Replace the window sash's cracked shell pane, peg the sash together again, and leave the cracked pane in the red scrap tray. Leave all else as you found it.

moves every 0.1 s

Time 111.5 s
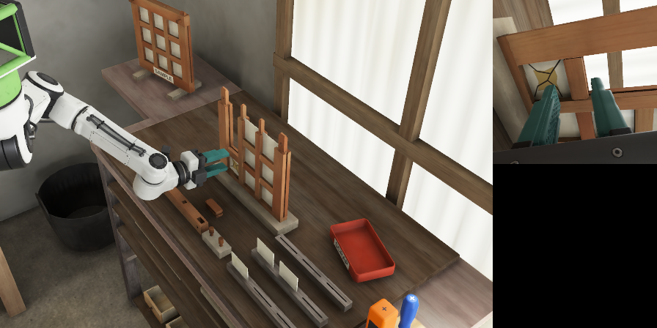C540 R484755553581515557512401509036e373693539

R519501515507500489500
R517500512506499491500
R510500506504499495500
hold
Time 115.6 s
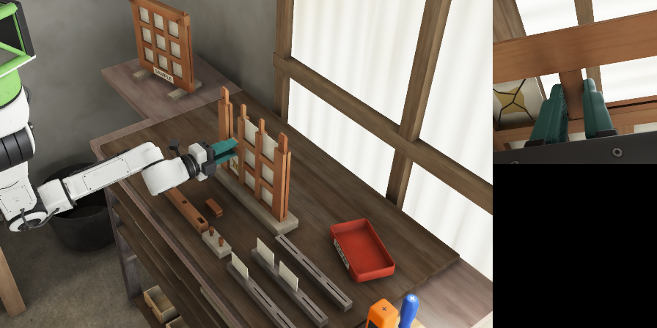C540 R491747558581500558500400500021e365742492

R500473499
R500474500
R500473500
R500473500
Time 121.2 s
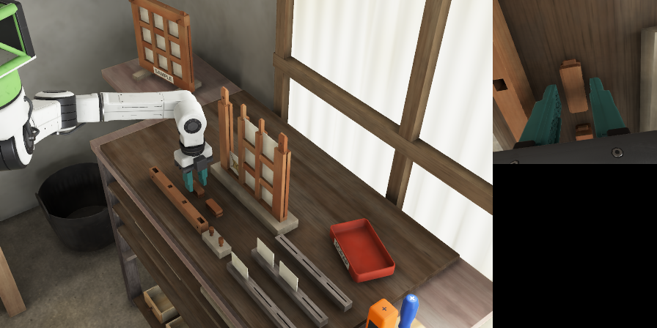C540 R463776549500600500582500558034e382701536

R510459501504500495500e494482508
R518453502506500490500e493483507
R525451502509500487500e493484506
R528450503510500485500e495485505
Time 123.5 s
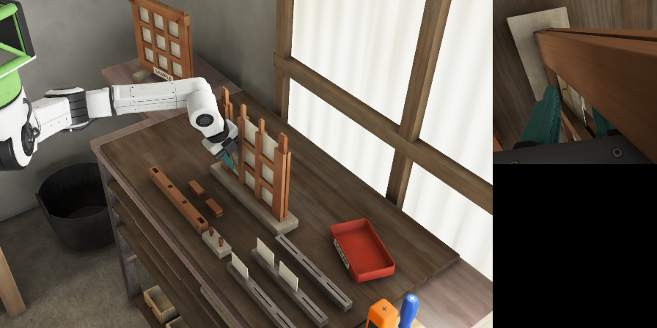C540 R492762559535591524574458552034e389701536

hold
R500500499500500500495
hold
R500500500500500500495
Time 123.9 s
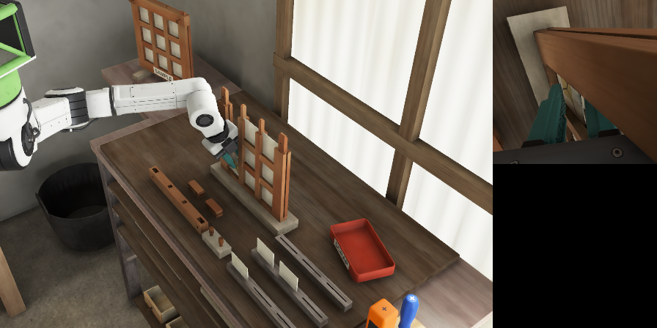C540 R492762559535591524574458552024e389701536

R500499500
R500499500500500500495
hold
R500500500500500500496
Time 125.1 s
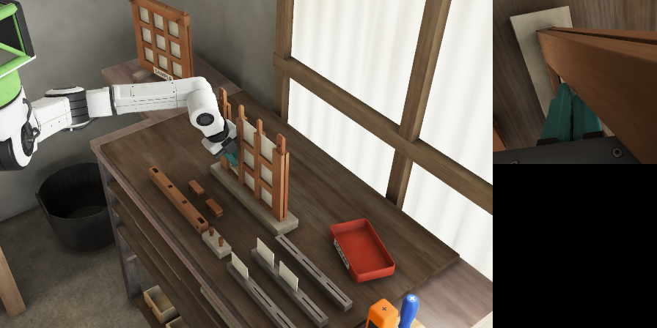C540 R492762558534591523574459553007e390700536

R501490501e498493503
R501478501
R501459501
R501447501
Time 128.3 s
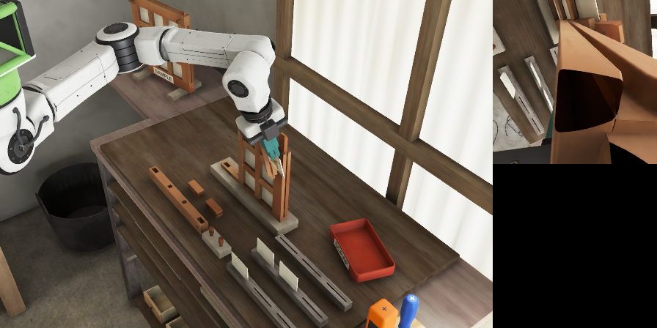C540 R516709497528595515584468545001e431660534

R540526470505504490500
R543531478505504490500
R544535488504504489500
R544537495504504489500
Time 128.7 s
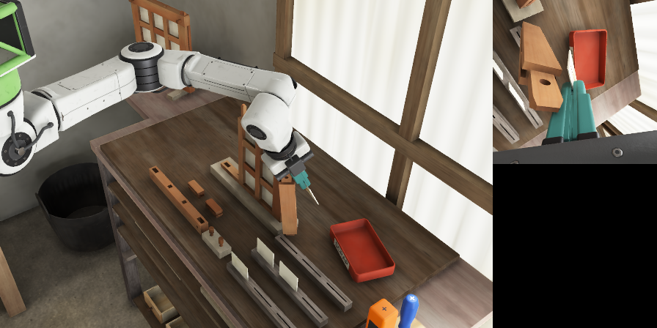C540 R534722487542589519581454537000e443668525

R544538499505504488500e515524484
R544539500505504488500e516523482
R544538500505504488500e514525481
R543538501505504488500e515525478
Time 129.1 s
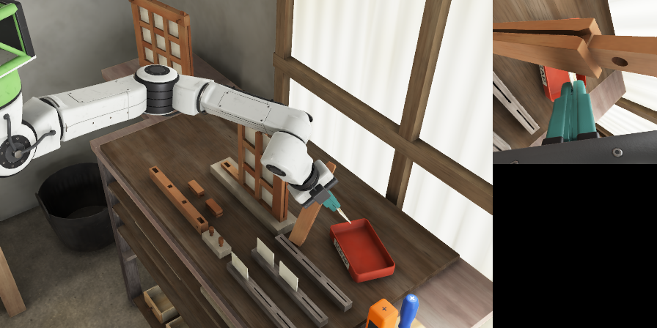C540 R553738486557579522574439529000e450678517

R542537501504504489500
R540535501504504489500
R532528501504503491500
R521519501503502494500
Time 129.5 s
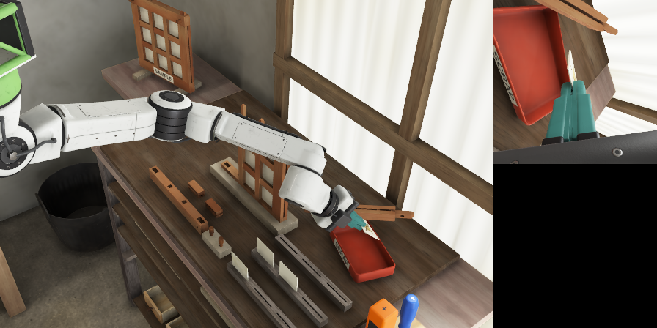C540 R569752486569569522566428522000e456687506

R510509502
R503502502
hold
R500499500500500499500
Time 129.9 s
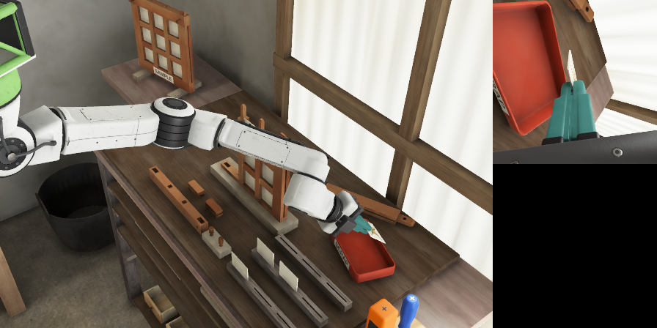C540 R571755486570567523564426520000e457689504

hold
hold
hold
R500509501
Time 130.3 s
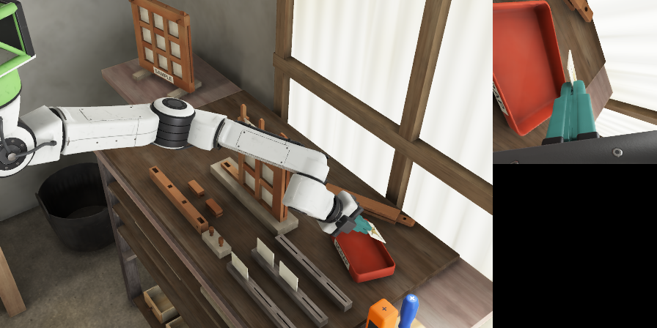C540 R572755486571567523563425520000e457689504

R501519501
R501529500
R501531500
R500528500
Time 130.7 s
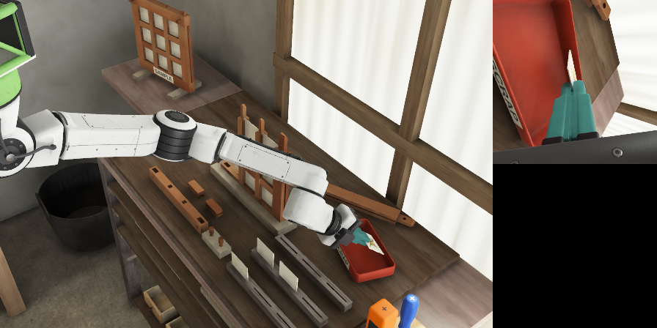C540 R572765487571567523564426520000e458695500

R500519500e504506491
R500514500
R500510500
R500507500
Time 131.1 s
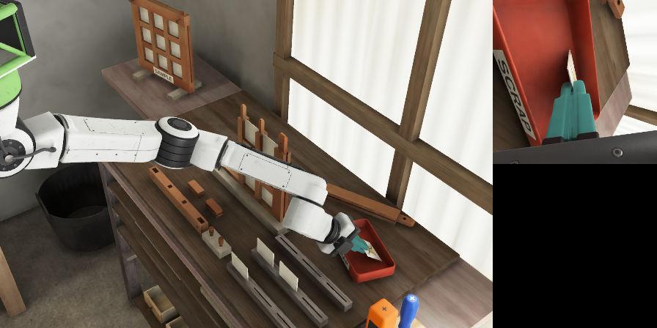C540 R572773487571567523563425520000e459697497

hold
hold
R499500500500500501512
hold
hold
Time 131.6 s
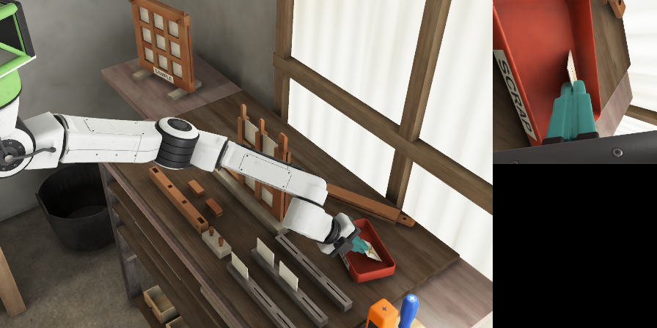C540 R572773487571567523564426520000e459697496

hold
hold
hold
hold
hold
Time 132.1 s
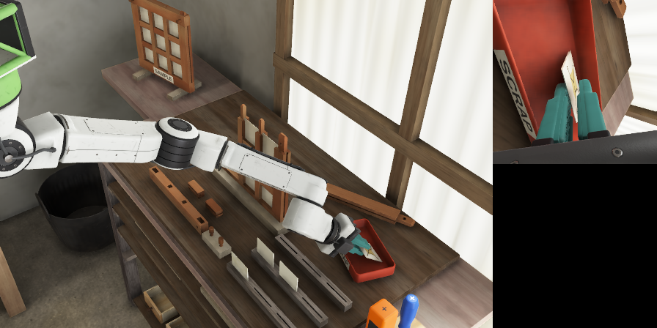C540 R572773487571567523564426520012e459697496

R496495499500499499506
R491490497
R489484496500500500500
R490478497
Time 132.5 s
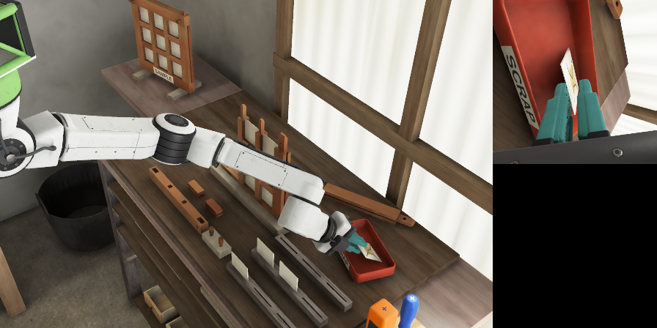C540 R570770486571567523563425521012e456697501

R491466497
R490456497
R486451499498497503500e493474522
R482453501495494506500e495472519
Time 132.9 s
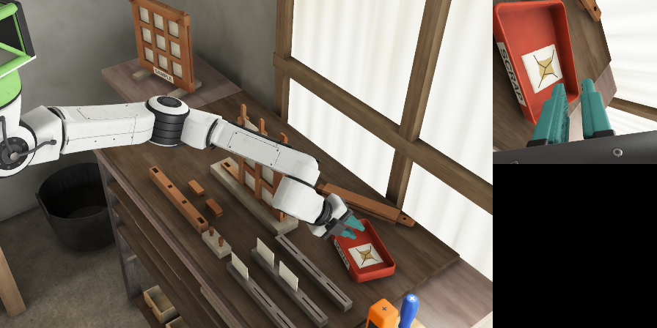C540 R564753485570568523564426522018e453689509

R480462503493491508500e497476514
R478473504492489510500
R478480506491488512500
R478481506490488512500
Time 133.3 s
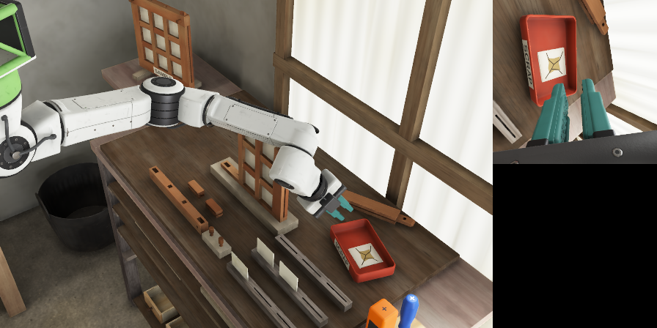C540 R555740486556579525569439539018e452681514

R478483506490488512500
R477483505491488511500
R477482505491488511500
R477482505491488511500
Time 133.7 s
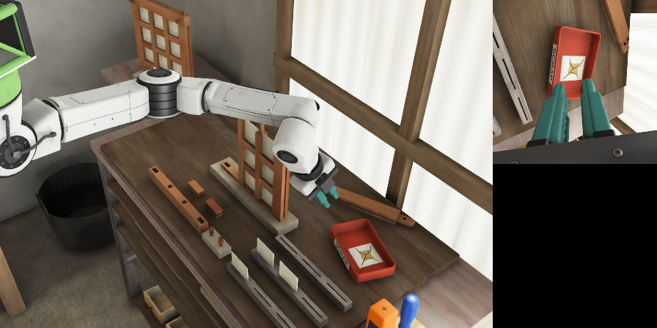C540 R546732489539590521569456558018e451677517

R478482505490488512500
R478481504490488512500e498488504
R478481504491488511500
R478481505491488511500
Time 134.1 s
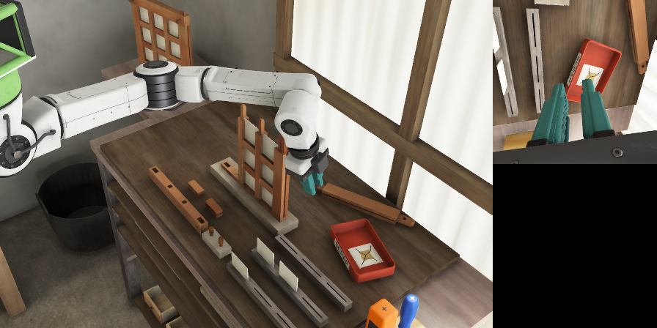C540 R538726490523596514564474573018e450673518

R477481504491488512500
R478481504491489511500
R481484503492490510500
R486487503494492508500
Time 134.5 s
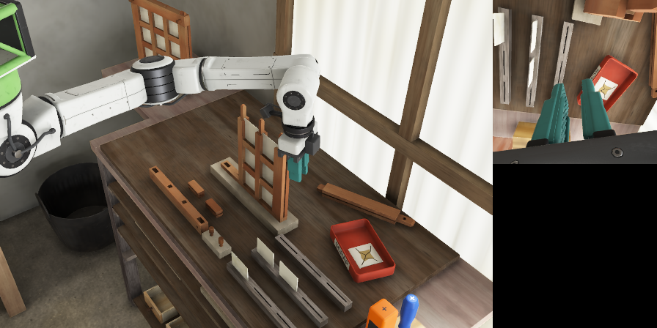C540 R528717492504600503552496586018e449671520

R492493501497496505500
R497497500
hold
hold
B501499500
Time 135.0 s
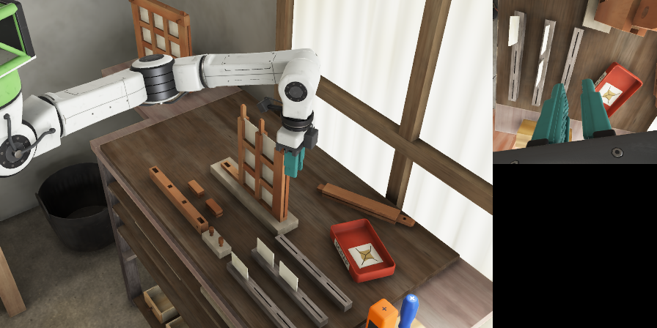C540 R526715493500600500549500587018e449670520

B505495498
B511490494
B516486491
B521481489
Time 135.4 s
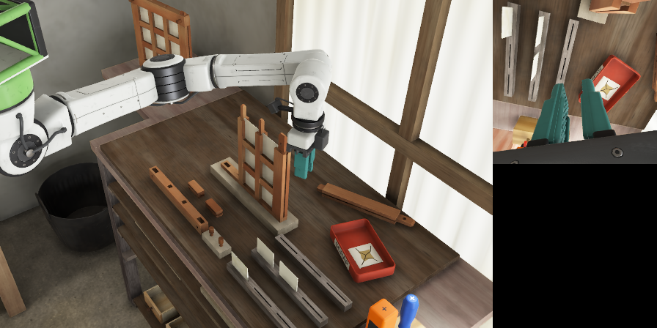C540 R533715491500600500550500587018e457670520

B525477487
B528474485
B531472484
B533470483
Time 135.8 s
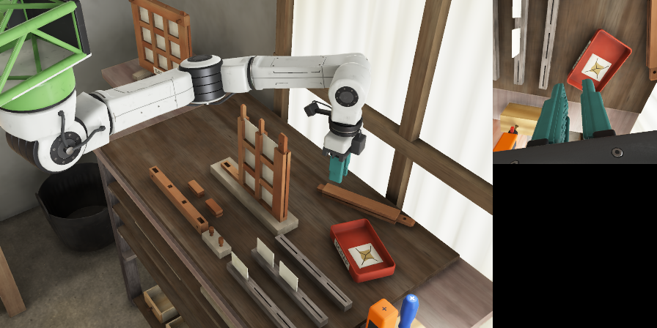C540 R550715488500600500553500585018e478670519

B534468482
B534468481
B534469482
B532471483
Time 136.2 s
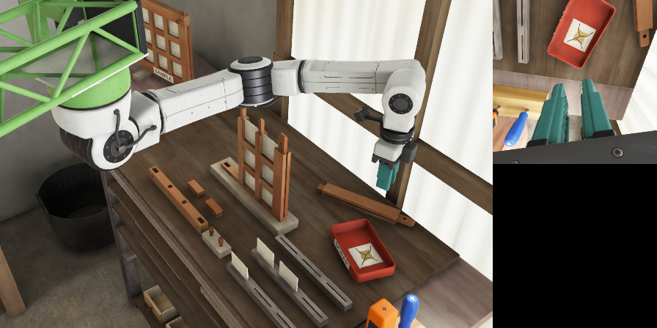C540 R579715481500600500558500581018e506670517

B529474485
B525477486
B521480488
B516485491
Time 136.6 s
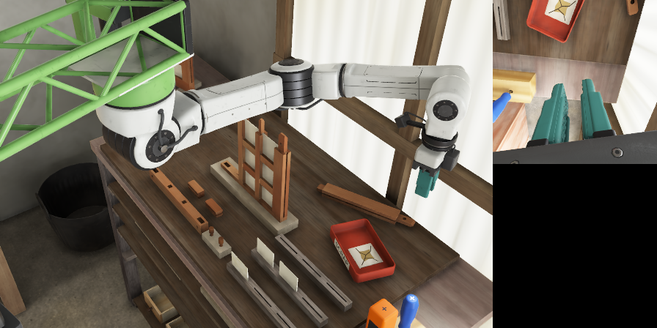C540 R598715475500600500562500579018e526670514

B511490494
B506495497
hold
hold
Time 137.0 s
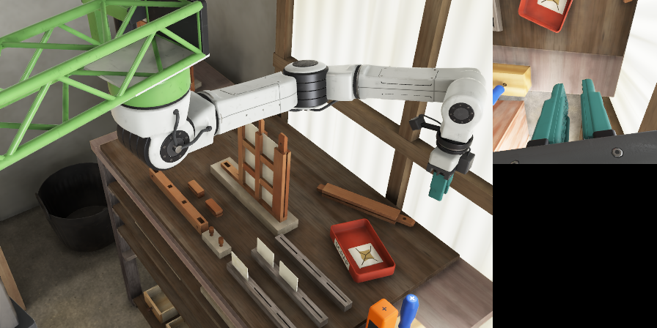C540 R603715474500600500563500578018e532670513

hold
hold
hold
hold
Re499487503
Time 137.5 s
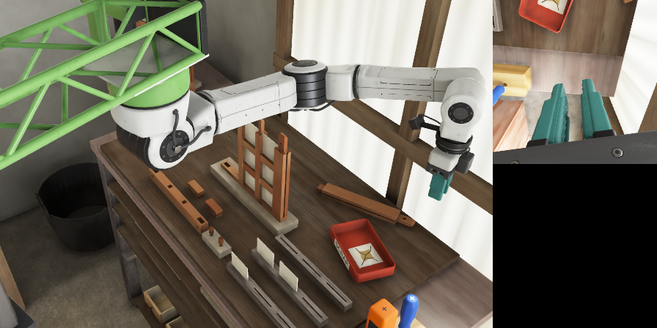C540 R603715474500600500563500578018e531670513

Re498474505
Re499469504
hold
hold
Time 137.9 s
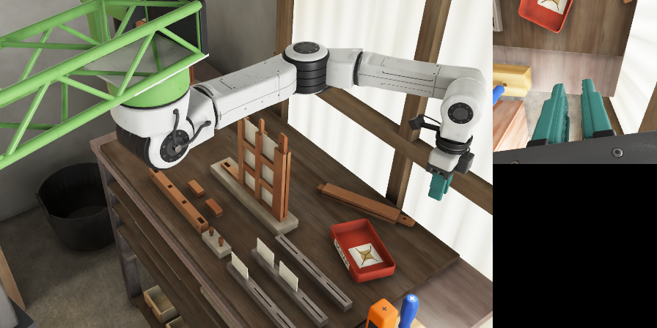C540 R603715474500600500563500578018e531661514

hold
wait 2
Re499441494
Re499412484
Re499424480
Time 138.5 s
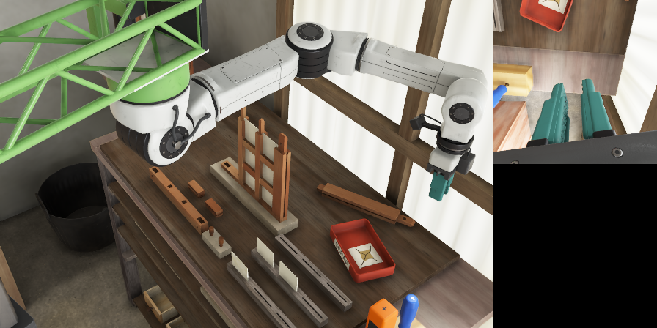C540 R602715472500600500564500577018e531645512

Re498452481
Re499469486
hold
hold
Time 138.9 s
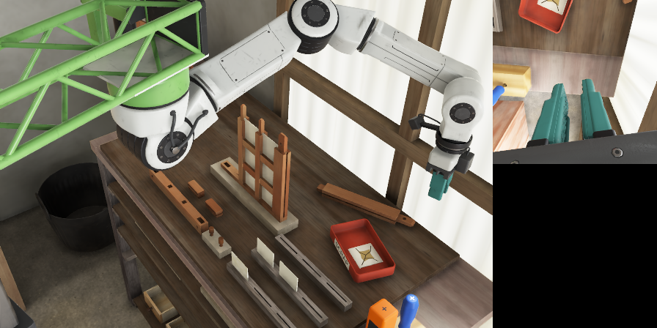C540 R603715474500600500563500578018e531631507

hold
R497504506500500500540
R493509515500499500540e493510515
R488515527500498500540e487519527
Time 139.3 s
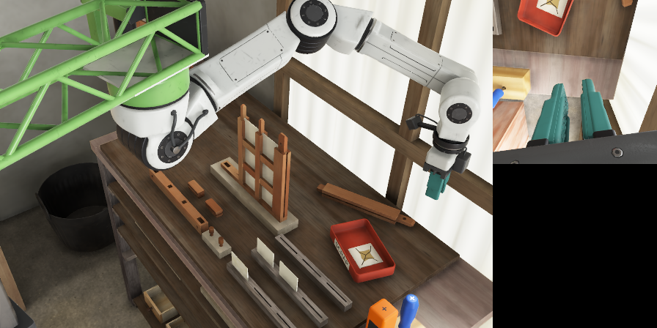C540 R602716476500600500563500578018e530633509

R484520536500498500540
R482523541500498500540
R481524542500497500536
R481525543500497500500e479510524
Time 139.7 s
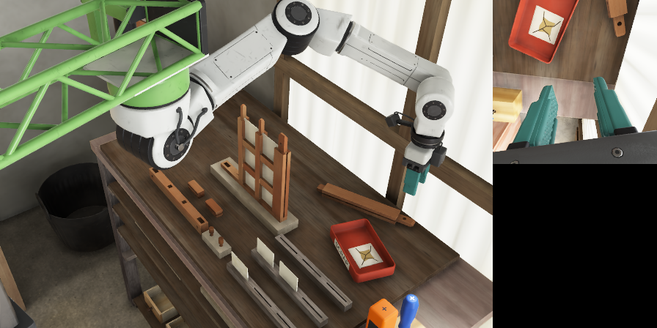C540 R594726493500600500560500580046e522640521

R481525543500497500500e481510521
R481524543500497500500e479511521
R481524543500497500500e480514520
R481525543e481515518
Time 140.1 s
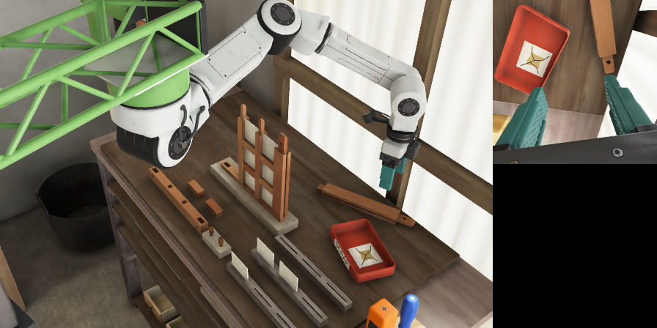C540 R586737511500600500556500583064e513645530

R482525542500498500500e481514516
R482527540500497500500
R483530538
R486535530500498500500
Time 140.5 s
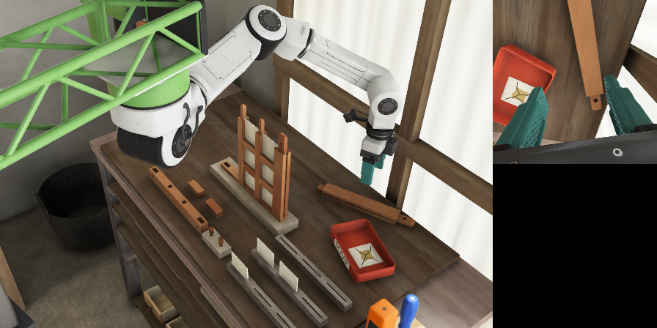C540 R579748528500600499553501585064e506652537

R490538522
R494540513
R497540507
R499532502
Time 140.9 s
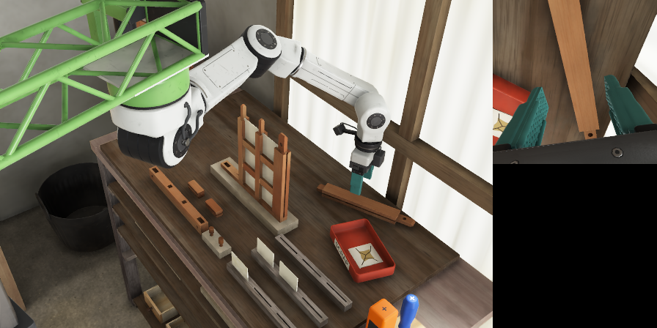C540 R576765534500600499552501585064e504665538

R500522500
R501511499
R500504500
hold
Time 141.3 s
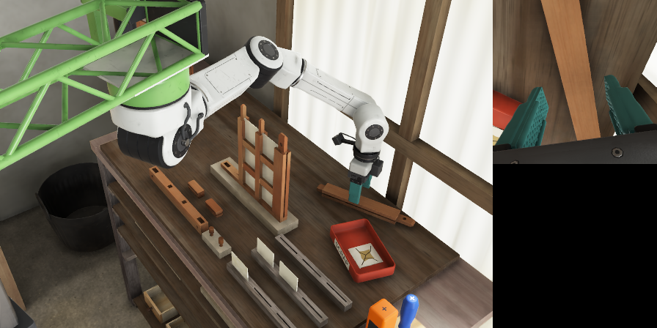C540 R576771534500600499552501585064e505670537

hold
hold
R501507501501499500500
R502514501
R501519500
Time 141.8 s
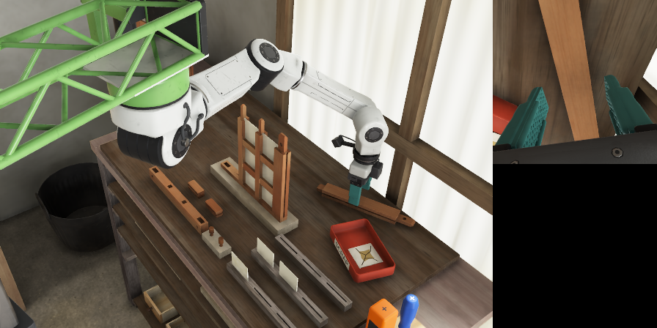C540 R576774535500600500552500586064e506672536

R501519501500500499500e499519497
R500518500e496521498
R500515500
R500508500
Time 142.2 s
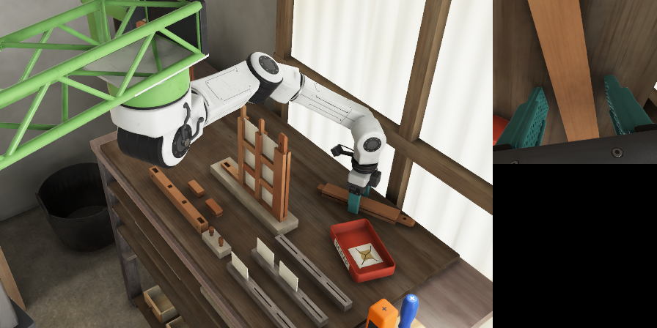C540 R576781535500600500552500586064e506680535

R500502500
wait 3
R500500500500500500460
R500500500500500500460
R500500500500500500460
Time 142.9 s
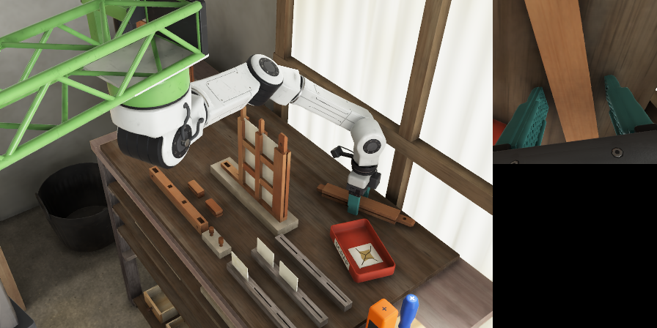C540 R576782535500600500552499586063e506681535

hold
R500499500500500500460
R500499499500500500460
R500499500500500500464
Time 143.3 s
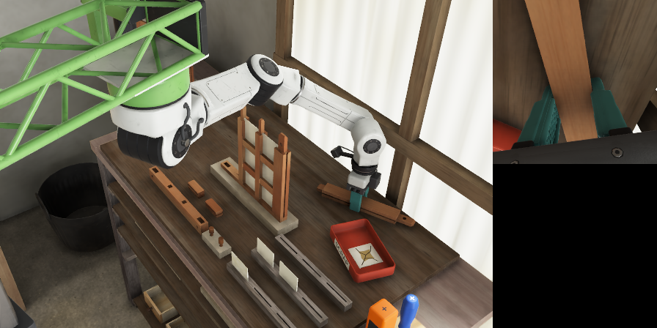C540 R576782535500600500552500586036e506681535

hold
hold
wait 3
R500490499
R500479499
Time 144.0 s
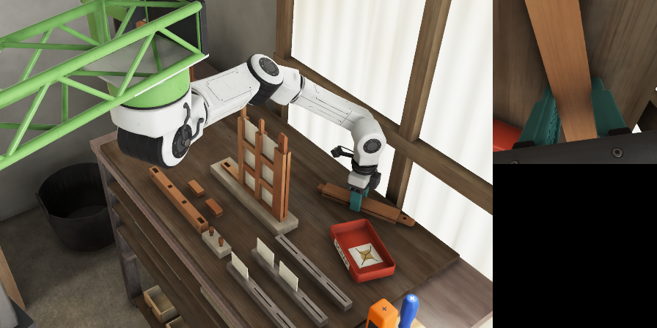C540 R576782535500600500552500586035e505680535

R499467500
R499461500e495471508
R499456499
R498454498500502500500
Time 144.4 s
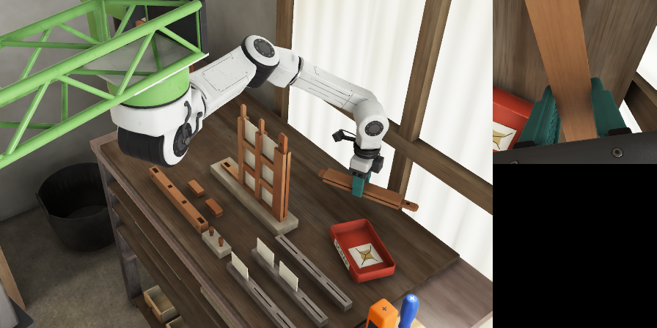C540 R576766535501600501552499586035e503669538

R496449497500503500500
R495444495499503501500e488462506
R494442495499503501500e488460504
R495442495500504501500e488462502
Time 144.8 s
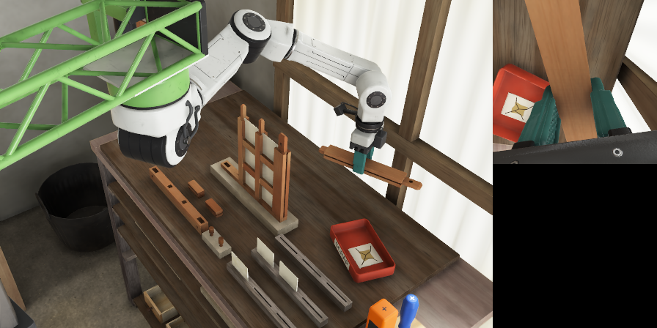C540 R574744533500600500555500583035e498654541

R495441495500504500500e488465501
R495441494500504500500e488465499
R494442495500504500500e488464497
R494442495500504500500e489467496
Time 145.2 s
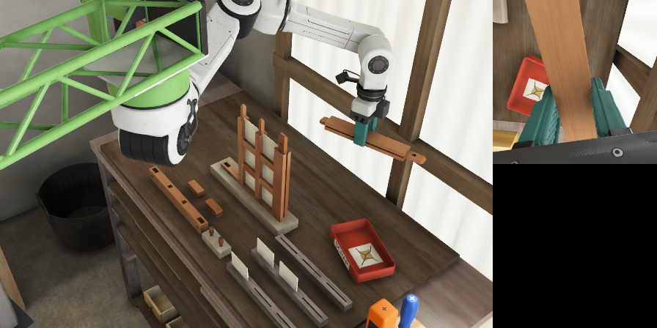C540 R572719531501600501560499580035e493638541

R494443495499503501500e489470495
R495446495499503501500e490483498
R496457496500503500500e492496502
R497471498e495503503
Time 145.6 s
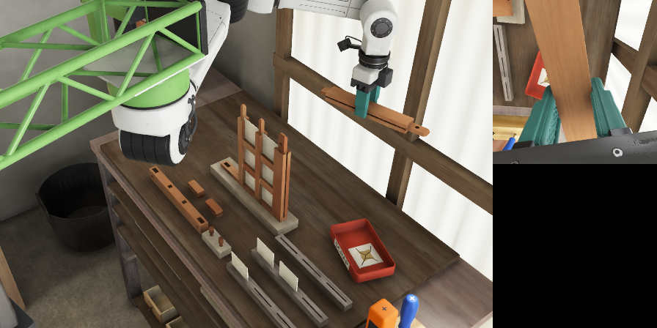C540 R570699529500600500564500577035e488631540

R499486499500501500500
hold
R500499500
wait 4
R500500499
hold
hold
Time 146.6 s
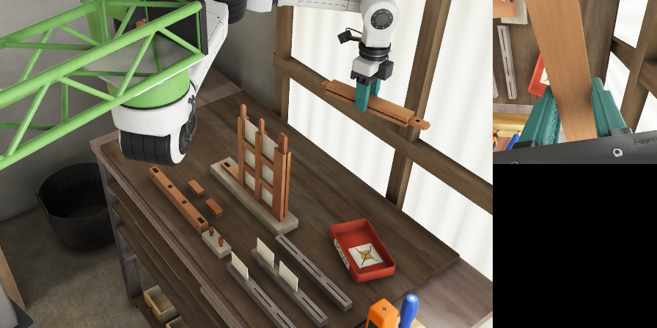C540 R570694529500600500565500576035e488631540

hold
B498501501
B494505503
B487511507
B480517510
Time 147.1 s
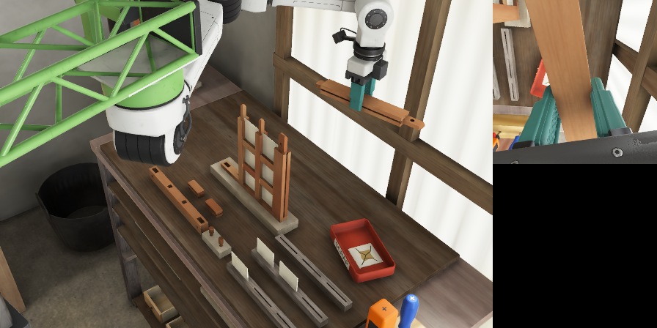C540 R565695530500600500564500577035e483631541

B473522513
B468525516
B465528518
B462531520
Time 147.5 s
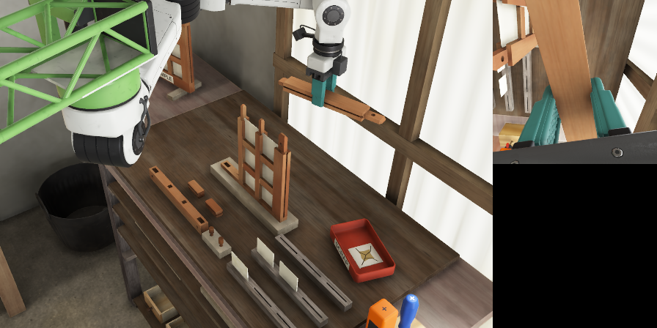C540 R541694534500600500560500580035e459631541

B460533521
B459533521
B461531520
B464529518
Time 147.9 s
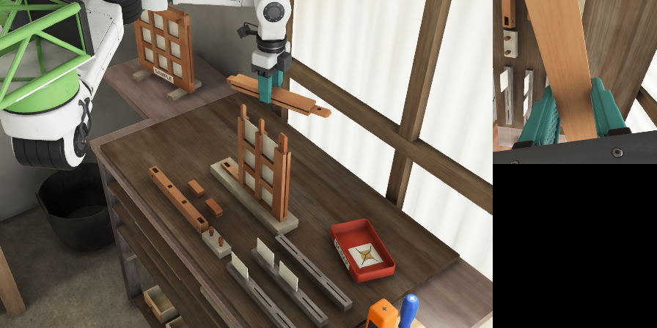C540 R510694538500600500555500584035e427631540

B467527517
B471523515
B477518512
B484513508
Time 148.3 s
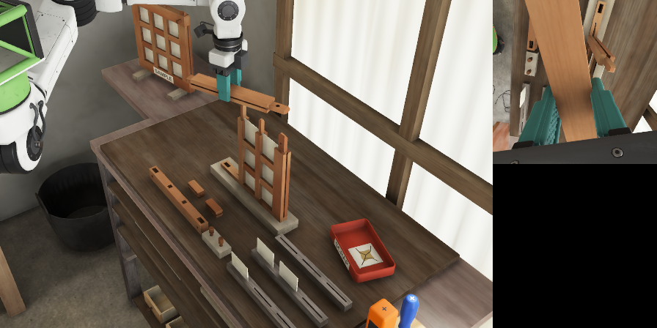C540 R487694539500600500551500586035e405631537

R501500500 B492507504
hold
hold
hold
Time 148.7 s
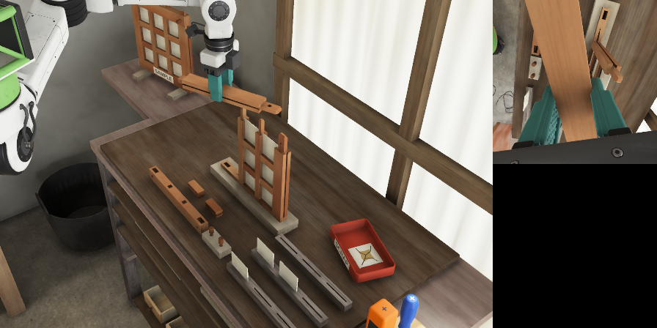C540 R484694540500600500550500586035e401631537

hold
Re500505502
Re500515505
Re500524507
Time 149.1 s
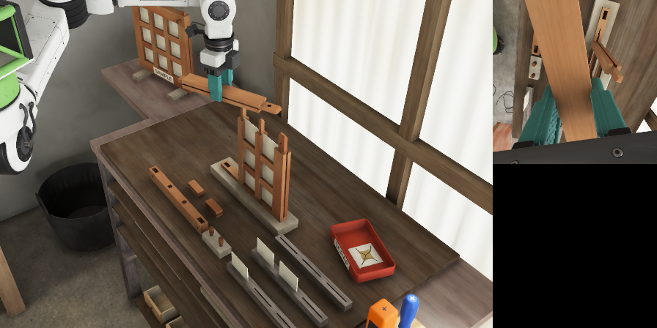C540 R484694540500600500551500586035e401634538

Re501528507
Re502528506
Re504524504
hold
